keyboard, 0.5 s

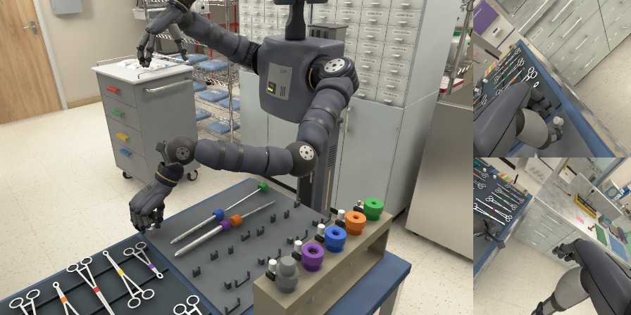R -203 196 976, 0 100 0, -83 0 -56, 96, tips 15 -12 123, 21 106 124, 4 106 125, -13 107 122, -28 104 102. L -239 559 700, 0 100 0, 85 0 53, 12, tips 15 -28 124, 15 -66 126, 7 -44 74, -10 -40 66, -21 -39 59. Base. Camera 590, -1 46 89, 100 3 0

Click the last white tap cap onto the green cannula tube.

L> f7 x11 thumb 0 -7 0 index 1 10 0
